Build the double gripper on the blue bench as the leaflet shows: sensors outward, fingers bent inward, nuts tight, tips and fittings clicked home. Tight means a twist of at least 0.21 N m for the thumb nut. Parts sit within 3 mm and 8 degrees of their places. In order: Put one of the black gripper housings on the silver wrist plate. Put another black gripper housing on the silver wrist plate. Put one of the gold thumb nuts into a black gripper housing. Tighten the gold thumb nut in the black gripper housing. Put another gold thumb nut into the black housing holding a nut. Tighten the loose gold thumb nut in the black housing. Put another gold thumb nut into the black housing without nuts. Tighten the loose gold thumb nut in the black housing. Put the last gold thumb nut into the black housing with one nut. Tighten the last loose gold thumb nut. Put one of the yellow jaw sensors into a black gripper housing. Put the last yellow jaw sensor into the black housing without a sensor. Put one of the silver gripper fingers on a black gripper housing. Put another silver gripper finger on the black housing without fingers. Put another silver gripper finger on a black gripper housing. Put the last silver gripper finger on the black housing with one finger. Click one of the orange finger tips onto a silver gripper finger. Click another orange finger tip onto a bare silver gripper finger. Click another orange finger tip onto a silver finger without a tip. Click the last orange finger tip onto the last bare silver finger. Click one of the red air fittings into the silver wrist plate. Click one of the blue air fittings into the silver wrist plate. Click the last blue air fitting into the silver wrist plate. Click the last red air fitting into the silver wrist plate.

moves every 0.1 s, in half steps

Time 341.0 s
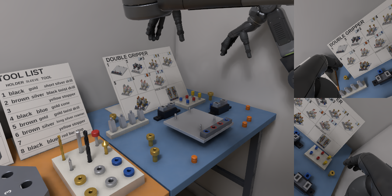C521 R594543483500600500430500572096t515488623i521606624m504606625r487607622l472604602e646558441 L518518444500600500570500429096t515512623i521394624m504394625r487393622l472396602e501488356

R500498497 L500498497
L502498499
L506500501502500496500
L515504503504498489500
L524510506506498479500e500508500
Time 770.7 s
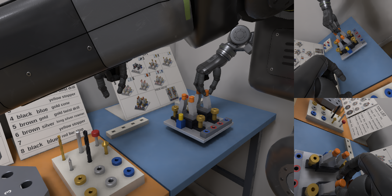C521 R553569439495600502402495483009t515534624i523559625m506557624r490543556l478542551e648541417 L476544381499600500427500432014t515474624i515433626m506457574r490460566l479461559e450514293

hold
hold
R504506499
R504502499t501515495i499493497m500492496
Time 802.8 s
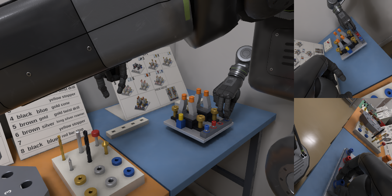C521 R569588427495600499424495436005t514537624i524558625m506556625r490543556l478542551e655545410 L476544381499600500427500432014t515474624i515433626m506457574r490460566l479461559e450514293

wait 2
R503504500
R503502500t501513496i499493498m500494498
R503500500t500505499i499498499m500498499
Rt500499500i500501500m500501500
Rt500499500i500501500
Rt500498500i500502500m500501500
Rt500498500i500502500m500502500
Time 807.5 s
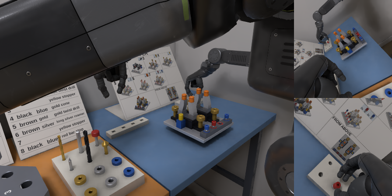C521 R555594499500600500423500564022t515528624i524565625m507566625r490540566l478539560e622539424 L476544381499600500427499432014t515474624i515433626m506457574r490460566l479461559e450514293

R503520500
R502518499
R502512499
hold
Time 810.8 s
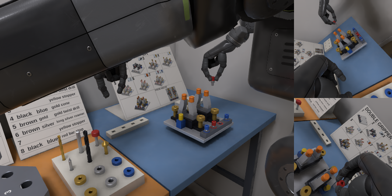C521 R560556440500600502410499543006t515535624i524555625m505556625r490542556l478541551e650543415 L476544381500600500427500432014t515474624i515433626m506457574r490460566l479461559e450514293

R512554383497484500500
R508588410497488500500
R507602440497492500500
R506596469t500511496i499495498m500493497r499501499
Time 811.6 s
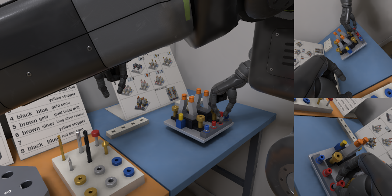C521 R562582420500600500406500535006t515535624i524556625m505556625r489543556l478541551e660551399 L476544381499600500427500432014t515474624i515433626m506457574r490460566l479461559e450514293

hold
hold
hold
R502498499501500502500
R501500502505500503500
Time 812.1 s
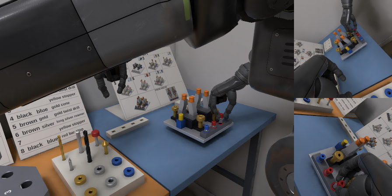C521 R562583419500600501406500535006t515535624i524555625m505556625r489543556l478541551e660551398 L476544381499600500427500432014t515474624i515433626m506457574r490460566l479461559e450514293

R501502502
R501506502
R502508499
R500510500
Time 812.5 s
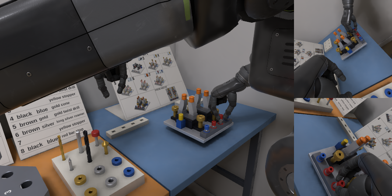C521 R562584420499600503406498535006t515535624i524555625m505556625r489543556l478541551e661551397 L476544381499600500427500432014t515474624i515433626m506457574r490460566l479461559e450514293

R500510500
R501510502
R503510500
R503510500
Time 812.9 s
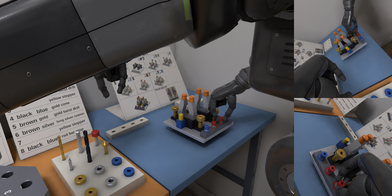C521 R562587420499600503406498535006t515535624i524555625m505556625r489543556l478541551e661551396 L476544381499600500427500432014t515474624i515433626m506457574r490460566l479461559e450514293

R503510500
R500510500
R500510500t500512496m500492496
R502508499500500500500t501514496i498494498m500491496
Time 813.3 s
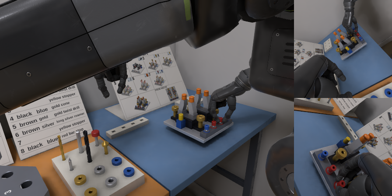C521 R561588420499600503406498535006t514534624i524555624m506556625r489543556l478541551e661552396 L476544381499600500427500432014t515474624i515433626m506457574r490460566l479461559e450514293

R503506500t501517495i498494498m500491495
Ri498493498m500490495
Rt501517494
hold
R502504499
R502502499t501513496i499495498m500492497
Rt500504499i500498499m500497499
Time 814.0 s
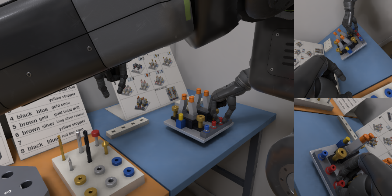C521 R562587420499600503406497535006t515535624i524556625m507556625r489543556l478541551e661552396 L476544381499600500427500432014t515474624i515433626m506457574r490460566l479461559e450514293

R502502499t500499500i500501500m500500499
Rt500499500m500501500
Rt500498500i500502500m500502500
Rt500498500i500502500m500502500
Rt500496500i500504500m500504500
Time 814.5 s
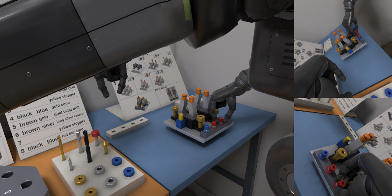C521 R562588420499600503406498535012t515531624i524558625m506559625r489543556l478541551e661552396 L476544381499600500427500432014t515474624i515433626m506457574r490460566l479461559e450514293

Rt500498500
hold
Rt500501500i500502500m500502500r500499504l500500502
Ri500502500r500499503l500499503
Rr500498506l501497504
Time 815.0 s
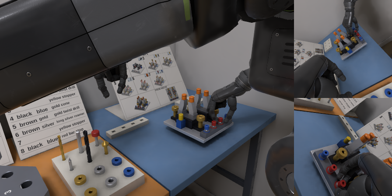C521 R562588420499600503406498535017t515530624i524562625m506563625r490542558l478541553e661552396 L476544381499600500427500432014t515474624i515433626m506457574r490460566l479461559e450514293

Rr500499504l501498505
Rr500500504l500500503
Rr500501503l500501503
Rr500500502l501500502
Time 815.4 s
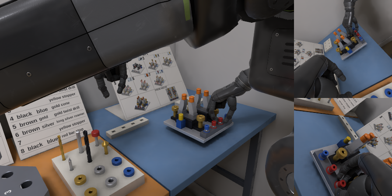C521 R562588420499600503406498535017t515531624i524563625m506563625r490541563l478540558e661552396 L476544381499600500427500432014t515474624i515433626m506457574r490460566l479461559e450514293

R501488502t500494500i500506500m500506500r500500502
R501470502t500489500i500512500m500511500
R501446502i500510500r500499501l500500501
R501426504
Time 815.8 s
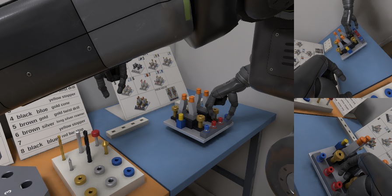C521 R562583420499600503406498535036t514522624i524573625m507572625r490541565l479539559e661551397 L476544381499600500427500432014t515474624i515433626m506457574r490460566l479461559e450514293

R504408515r500499501
R506392529500498500500
R509392552499496498500
R514404579499494498500
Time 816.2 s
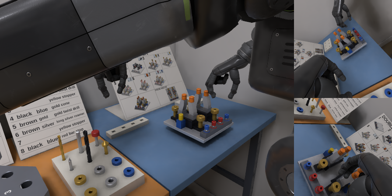C521 R562563425499600503406498534039t514520624i524574625m507574625r490540566l478539560e658546407 L476544381499600500427500432014t515474624i515433626m506457574r490460566l479461559e450514293

R519436604497494500500
R523464621497492500500
R522494627497492500500
R522514627500492500500
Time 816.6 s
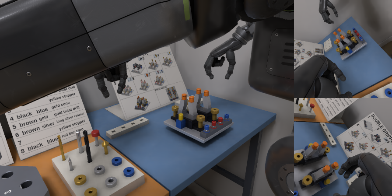C521 R566555447499600501404499529039t514520624i524574625m507574625r490540566l478539560e657537417 L476544381499600500427499432014t515474624i515433626m506457574r490460566l479461559e450514293

R521532623500492500500
R521544623500492500500
R520548611500494500500
R517548595500496500500
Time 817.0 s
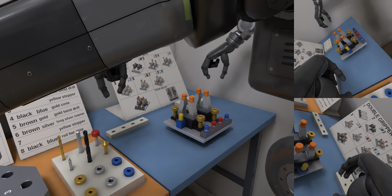C521 R570563471499600500403499524039t514520624i524574625m507574625r490540566l478539560e652535421 L476544381499600500427499432014t515474624i515433626m506457574r490460566l479461559e450514293

R513538572500496500500
R509528545
R506514523
R504506507502500499500
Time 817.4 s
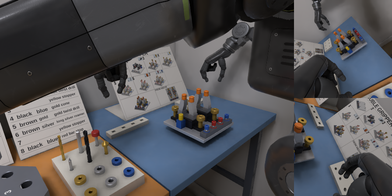C521 R572569482499600499402500522039t514520624i524574625m507574625r490540566l478539560e647534423 L476544381499600500427499432014t515474624i515433626m506457574r490460566l479461559e450514293

hold
hold
hold
hold
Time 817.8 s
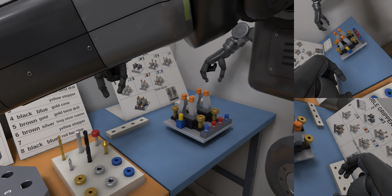C521 R572569482500600500402500522039t514520624i524574625m507574625r490540566l478539560e647534423 L476544381499600500427499432014t515474624i515433626m506457574r490460566l479461559e450514293

hold
hold
hold
hold
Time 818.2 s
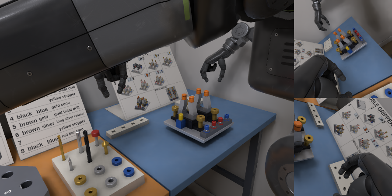C521 R572569482500600500402500522039t514520624i524574625m507574625r490540566l478539560e647534423 L476544381499600500427499432014t515474624i515433626m506457574r490460566l479461559e450514293

done
